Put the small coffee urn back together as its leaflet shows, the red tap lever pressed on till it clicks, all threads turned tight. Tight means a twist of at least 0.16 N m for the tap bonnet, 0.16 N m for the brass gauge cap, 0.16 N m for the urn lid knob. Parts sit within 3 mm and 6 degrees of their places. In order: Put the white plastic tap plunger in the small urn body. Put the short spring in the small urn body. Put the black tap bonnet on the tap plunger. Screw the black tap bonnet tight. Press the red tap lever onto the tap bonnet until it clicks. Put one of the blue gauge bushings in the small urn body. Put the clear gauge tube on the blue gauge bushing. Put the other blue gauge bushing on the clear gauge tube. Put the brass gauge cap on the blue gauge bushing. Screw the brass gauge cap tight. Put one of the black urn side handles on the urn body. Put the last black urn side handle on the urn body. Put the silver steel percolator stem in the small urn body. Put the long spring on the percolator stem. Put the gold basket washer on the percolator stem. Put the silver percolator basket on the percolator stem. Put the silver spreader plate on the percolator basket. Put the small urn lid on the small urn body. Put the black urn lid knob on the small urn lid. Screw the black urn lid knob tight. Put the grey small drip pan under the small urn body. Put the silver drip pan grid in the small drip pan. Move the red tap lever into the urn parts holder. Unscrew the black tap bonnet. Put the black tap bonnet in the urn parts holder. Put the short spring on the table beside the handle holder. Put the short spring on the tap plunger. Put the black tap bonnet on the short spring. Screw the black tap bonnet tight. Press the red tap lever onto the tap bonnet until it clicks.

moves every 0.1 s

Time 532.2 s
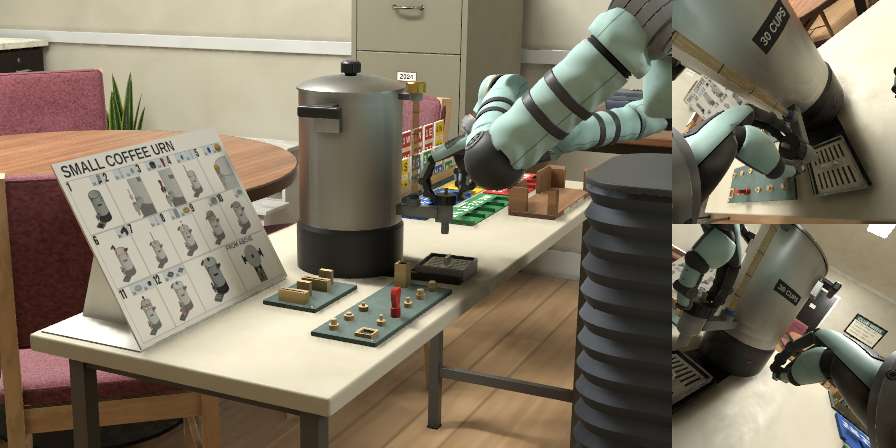C514 R561603741448584486416452526000t511537605i521540602m502541603e668568777 L549598709501600500600499502036t512485604i520437605m505436606e560569635

L502500499499468501500t500495500i500505500m500506500
L502502497499491501500t500496500i500502500m500506500e524512510
L501500498500520502500t500499500i500501500m500501500
L501500498500543501500t501495499i499504499m500504498
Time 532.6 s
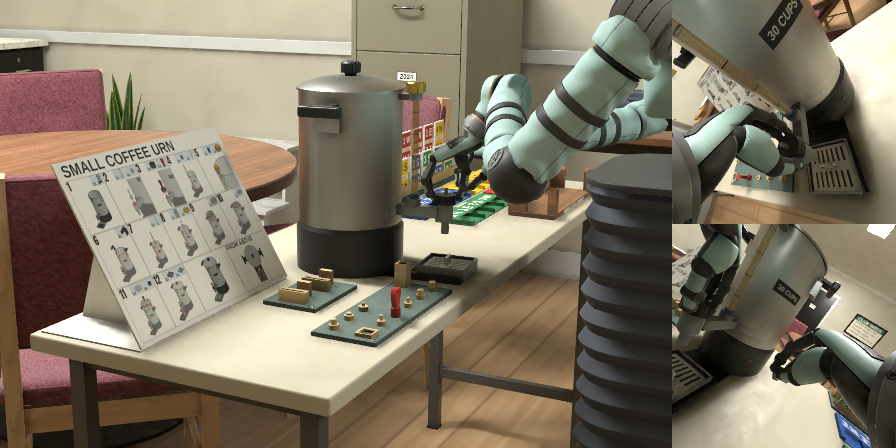C514 R562603741448584486416452526000t511537605i521540602m502541603e668568777 L550598709499600500600501498033t512483605i520437606m505437606e569575639

L500500497499553500500t501489498i499508499m500507497
L501499498499555499500t501485496i499510498m500509497
L502499499499555499500
L502499499500556499500t500485496i499510498m500508498
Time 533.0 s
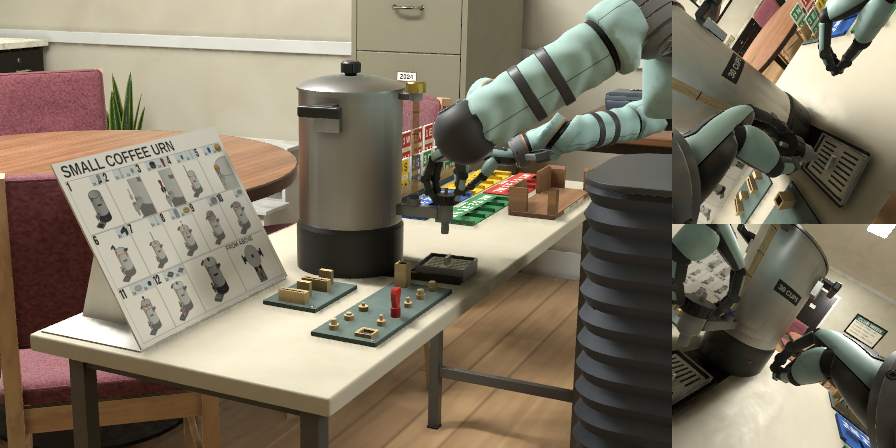C514 R561603741448584486416452526000t511537605i521540602m502541603e668568777 L550599709499600499566500425029t512481604i520439605m505439605e547556621

L502499499500556498500
L502499498500556498500m500509498
L502499498500554499500t503486497
L501499498500552499500
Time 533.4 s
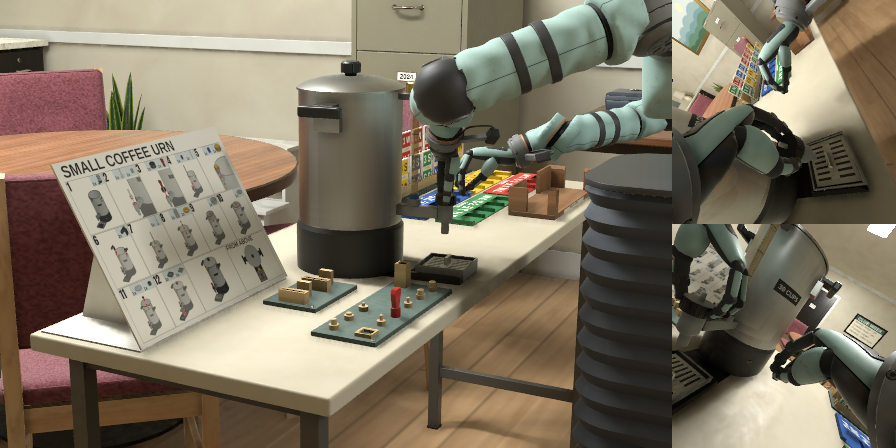C514 R561603741448584486416453526000t511537605i521540602m502541603e669568777 L550599709499600499489499401029t510481604i520439605m505439605e539541615

L501499499500552499500
L501498499500551499500t503488498i499508499m500508498
L502497499501534499500t500495499i500503499m500502499
L502498499501512499500t499500500i500499500m500499500
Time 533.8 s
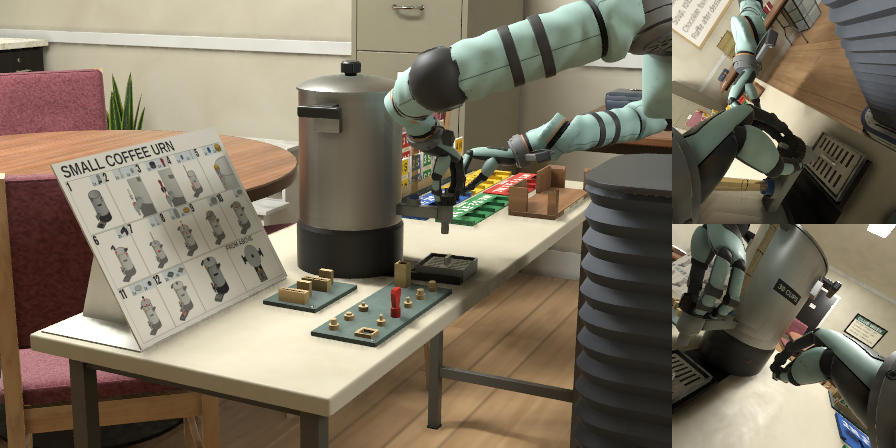C514 R561603741448584486416453526000t511537605i521540602m502541603e669568777 L550599709500600501435500424031t511483604i520439605m504440605e538538622

Lt499500499i500498500m500497500
L502497499500497500500t500501499i500497500m500497500
L501498499499478501500t500501500i500497500m500497500
L500499499499458501500t501504500i500496500m500496500e498492483
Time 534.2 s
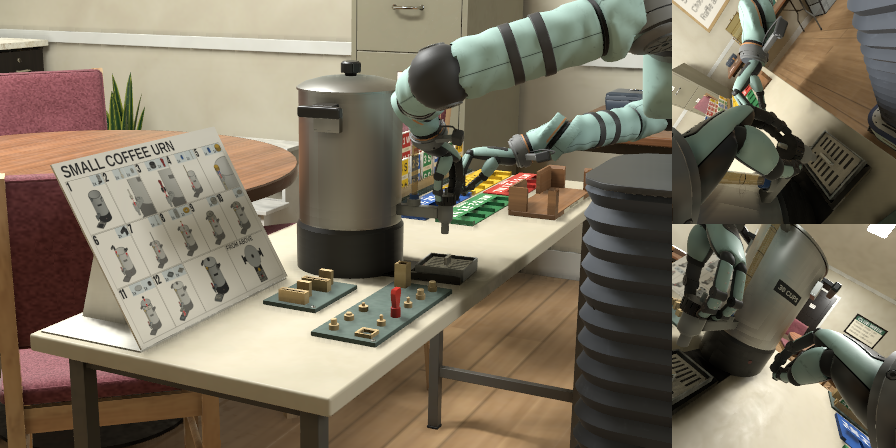C514 R561603741448584486416452526000t511537605i521540602m502541603e669568777 L549599708499600499455499411036t510484604i520436605m504436605e537536620

L502498499500451500500t502504501e502504483
L503498500501451500500m501498500e508523486
L501498500501449500500
L500498501501446501500t501500500m501500500
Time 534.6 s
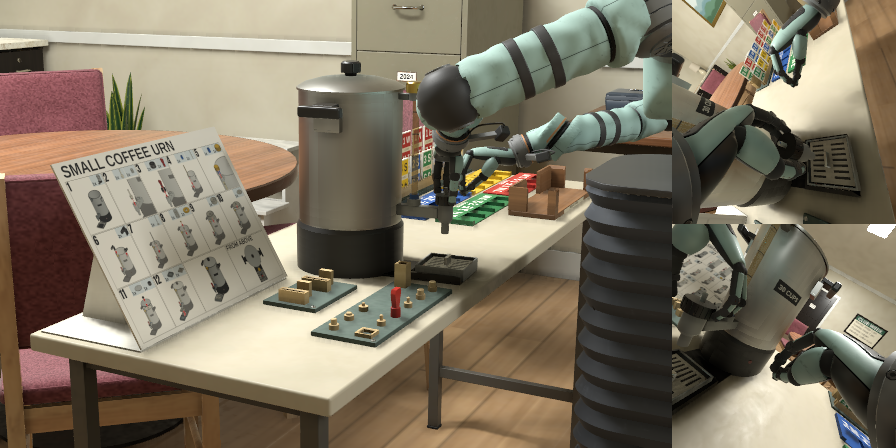C514 R561603741448584486416452526000t511537605i521540602m502541603e668568777 L550599708501600498529498404042t512488605i520434605m505433605e540543614

L500498501501445502500t501500500
L500498501501446502500
L500498500501446502500
L501498500500445501500t500499500i500501500m500501500
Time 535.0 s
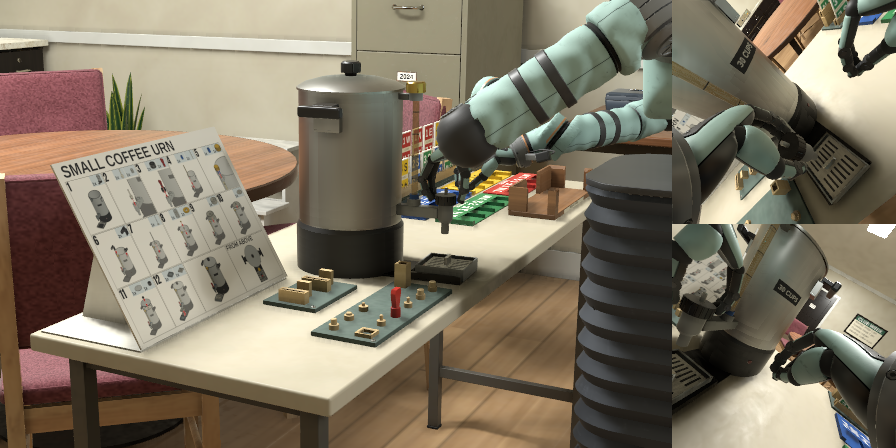C514 R561603741448584486416452526000t511537605i521540602m502541603e668568777 L550599709501600500590499457042t513488605i520434605m506433605e548558624

L501498500499445501500t500495500i500505500m500505500
L501497501499447502500e570550547
L501499500499462502500t500495500i500505500m500505500
L503502498499483502500t500495500i500505500m500505500e539518518
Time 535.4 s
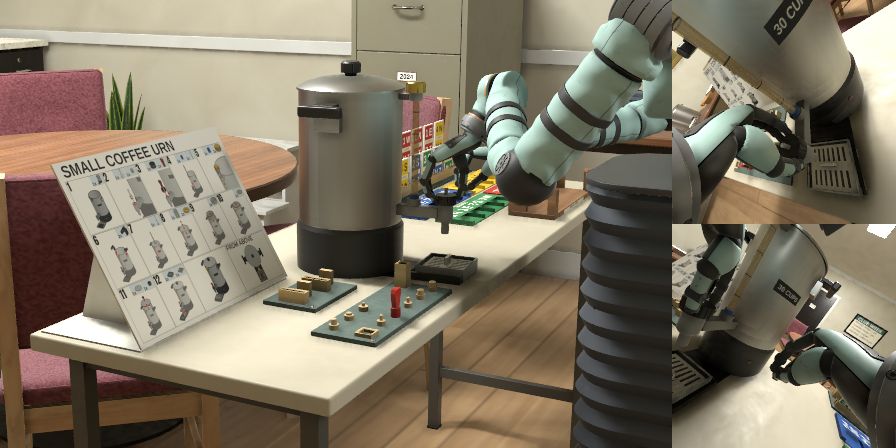C514 R562603741448584486416452526000t511537605i521540602m502541603e668568777 L550598709501600500598499521034t512484605i520438605m506437606e573576642

L502501498499495502500t500499500i500501500m500501500
Lt501494498i499504499m500504498
Lt501488497i499507498m499507497
L501500498t502484496i498509498m499508497
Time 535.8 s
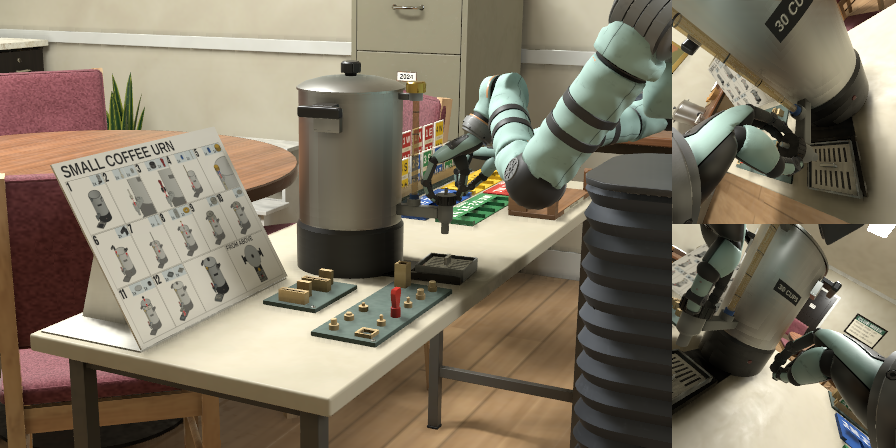C514 R561603741448584486416452526000t511537605i521540602m502541603e668568777 L550599709500600500597500522031t513482604i521439605m505438605e577578643

L501499498500501500500
L501499498500516500500t501485497e474491483
L501499498500539500500e441471464
L500499498500551499500t500486497i499509498m501508498
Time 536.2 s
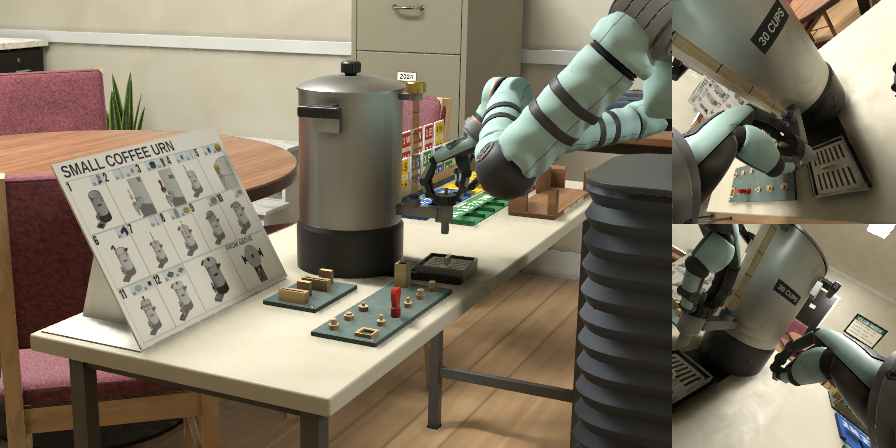C514 R561603741448584486416452526000t511537605i521540602m502541603e668568777 L550599709499600500599501484030t514481604i520438605m504438605e564572635

L500499497500554498500
L501499498500555499500
L501499499500556499500
L501499498499556499500
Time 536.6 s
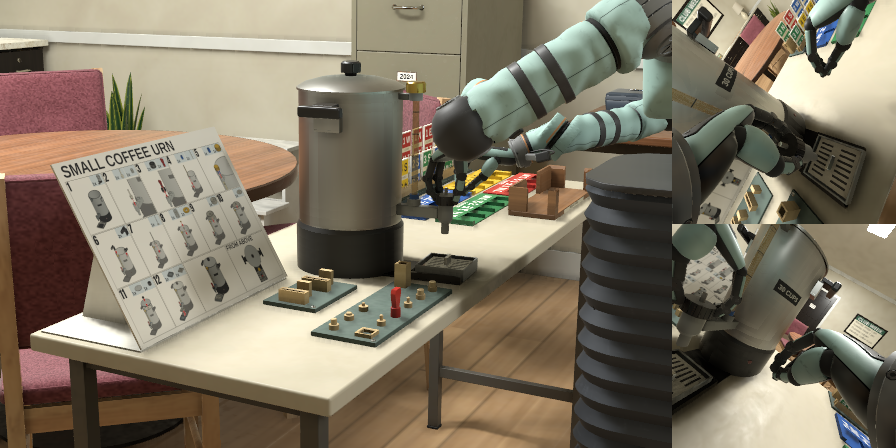C514 R561603741448584486416452526000t511537605i521540602m502541603e668568777 L550599709499600499554500416030t513481604i520439605m505438605e546555618

L502499498500555499500
L502499498500554498500
L501499498500553498500
L500499499500552499500
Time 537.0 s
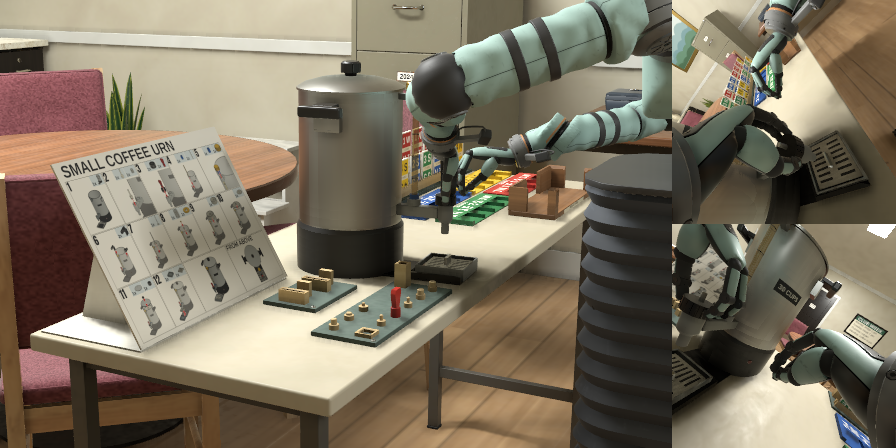C514 R561603741448584486416452526000t511537605i521540602m502541603e669568777 L550599709499600499475499403029t512481604i520439605m505438605e538539615

L500499499500553499500t502487497
L501498500501540499500t500494499i499504500m500504500
L501498500501517499500t499500500i500499500m500499500
L501498499t499500500m500498500
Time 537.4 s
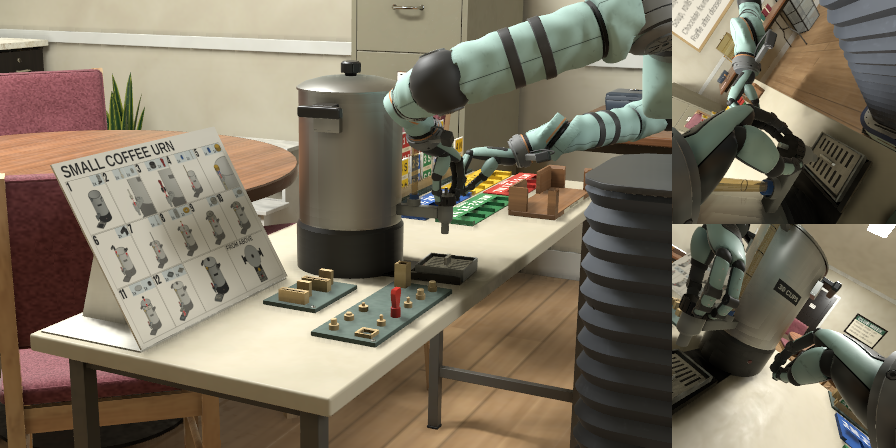C514 R561603741448584486416452526000t511537605i521540602m502541603e669568777 L550599709500600501435500424032t512483605i520439605m505438605e538538622

L501498499t499500500i500498500m500497500
L501498499499485500500t499501500i500498500m500497500
L501499500499462500500t500503500i500496500m500497500
L501499499500451500500e499496482
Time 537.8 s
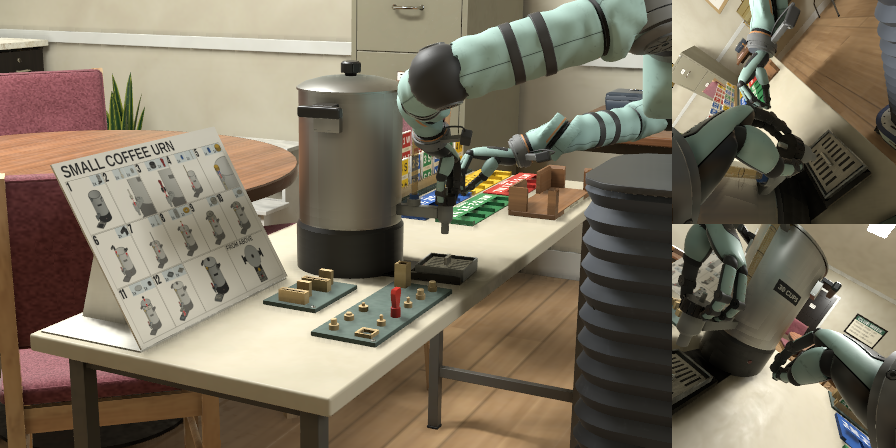C514 R561603741448584486416452526000t511537605i521540602m502541603e669568777 L549599709499600499467499405037t511485605i520436605m505434605e537536618

L502498499501451500500t500504500m500499500e507518484
L502497500501451501500t501503500
L501498500501448501500
L500498501501446501500
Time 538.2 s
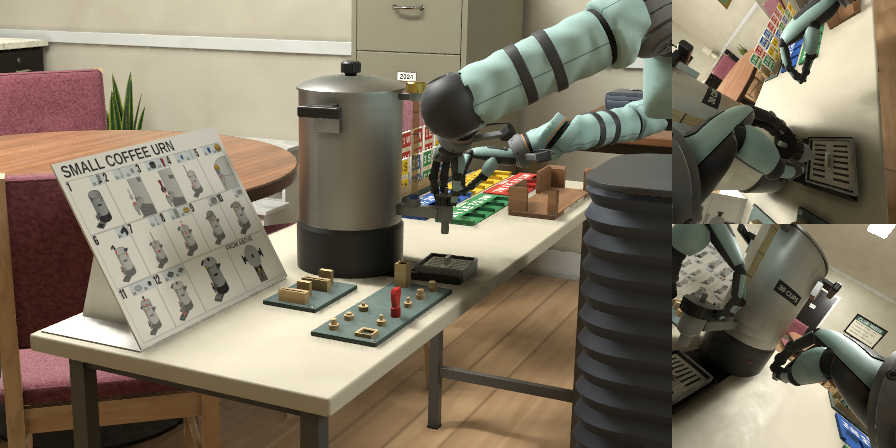C514 R561603741448584486416452526000t511537605i521540602m502541603e669568777 L550599708501600499543499410041t512488605i520434605m505433605e541546615

L500498501500445501500
L500498500500445502500
L501498500500446502500i500499500
L501498500499446502500t501494500i500505500m500504500
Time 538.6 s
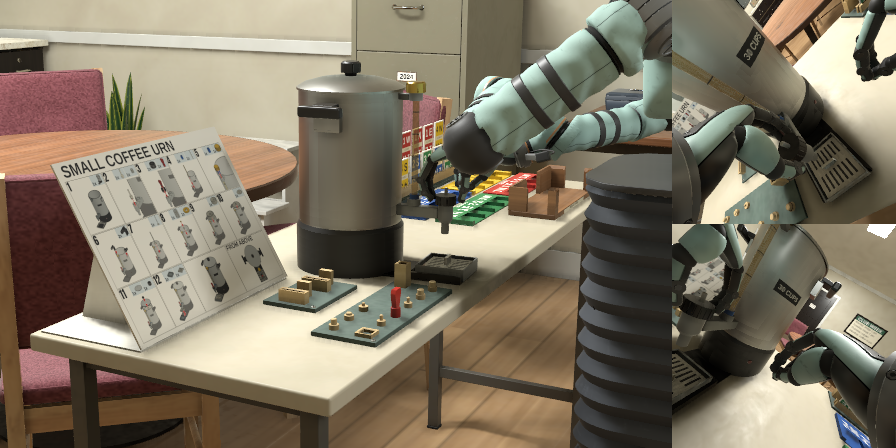C514 R561603741448584486416452526000t511537605i521540602m502541603e668568777 L550599709501600500596499471042t512488605i520434605m505434605e551561627

L501498500499446502500e564550547
L502499500499456502500m500504500e575546542
L502501498499476501500t500501500i500504501m500504501
L502501498499503502500t500501500i500499501m500502501e502502498
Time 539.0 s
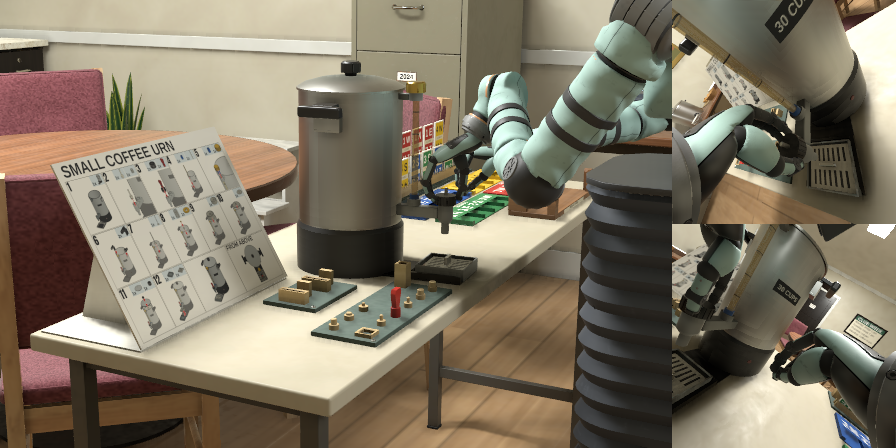C514 R562603741448584486416452526000t511537605i521540602m502541603e668568777 L550599709501600500598499520034t513484605i521438606m505437606e576578643

L501500498500531502500t500495499i499502500m500502499
L500500498500548500500t501487498i499506499m500505498
L500500497499554499500t501483496i499509498m500508497
L501499498499555499500
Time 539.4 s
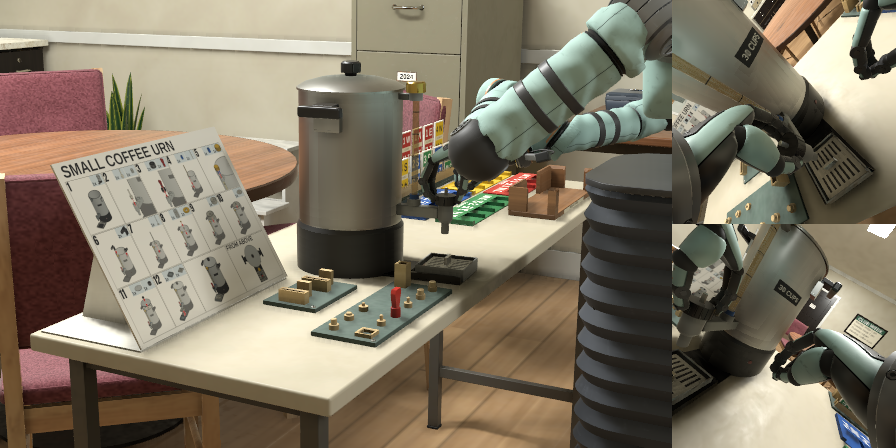C514 R561603741448584486416452526000t511537605i521540602m502541603e668568777 L550599709499600499587501451030t513481604i520438606m505439605e553564628

L501498499500555499500t500484496i499510498m500507498
L501498499500556499500m500508498
L502499499500556498500
L502499499500555498500
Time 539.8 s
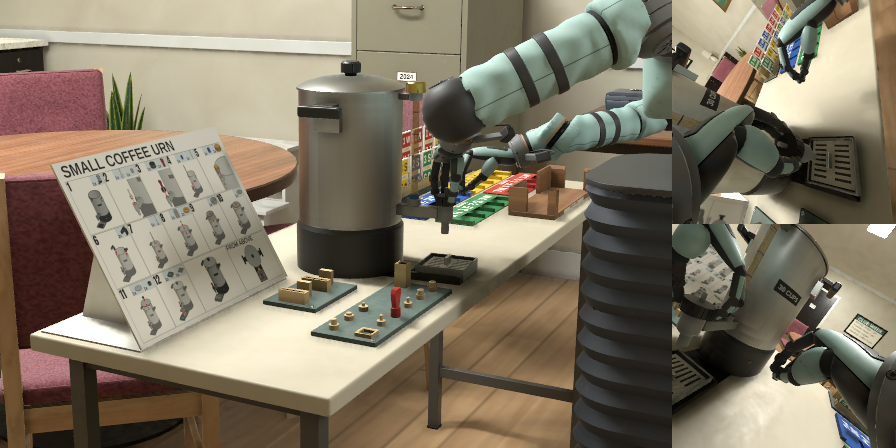C514 R561603741448584486416452526000t511537605i521540602m502541603e668568777 L550599709499600499521499402029t511480604i520438605m505438605e542548615

L501499498500553499500
L501499499500552499500
L500498499500553499500
L501497500501546499500t502491498i499506499m500505499
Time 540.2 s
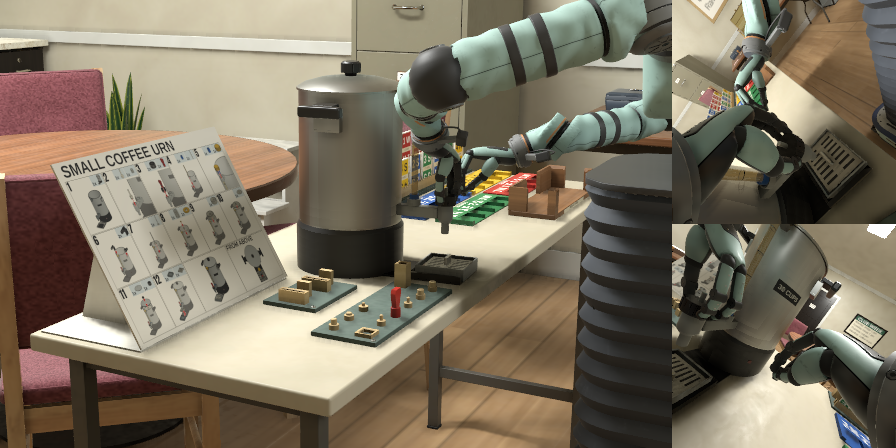C514 R561603741448584486416452526000t511537605i521540602m502541603e669568777 L549599709499600500445499416029t511481604i520439605m505439605e537537619

L502497500501524498500t500498500i500501500m500501500
L502497499500506499500t499500500i500499500m500499500
L502497499t499500500i500498500m500497500
L502498499500490501500t500501500i500497500m500497500
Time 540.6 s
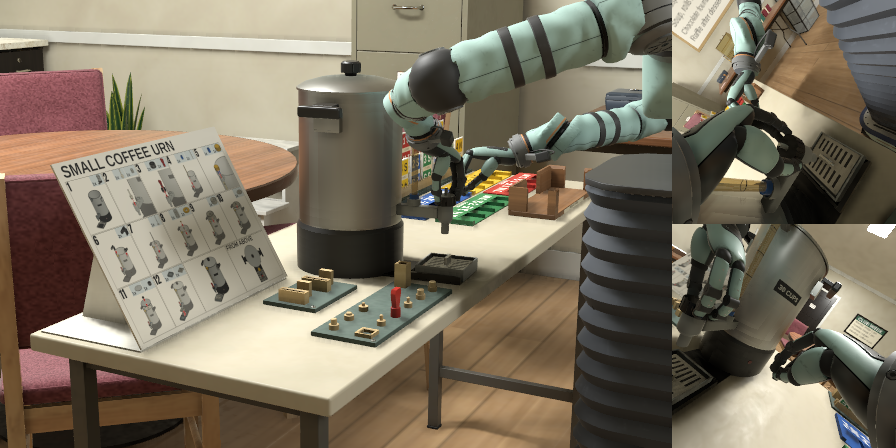C514 R561603741448584486416452526000t511537605i521540602m502541603e669568777 L550599709500600500437500422034t510483605i520437606m504437605e538538622

L501499499499469501500t500501500i500497500m500497500
L501499499499454500500t501503500i500496500m500497500e498493483
L502498500501451500500t501504500m500499500e505513483
L502498500501451500500m500499500e512530488
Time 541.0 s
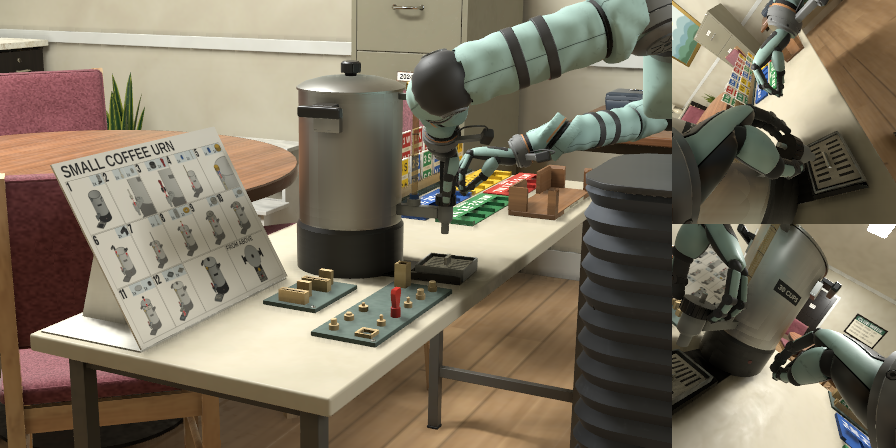C514 R561603741448584486416452526000t511537605i521540602m502541603e669568777 L550599708500600499498499400040t511486605i520433606m504434605e538538615

L501498500501448501500t501502500m501500500
L500498500501446501500
L500498500501445501500t501501500
L500498501500445502500
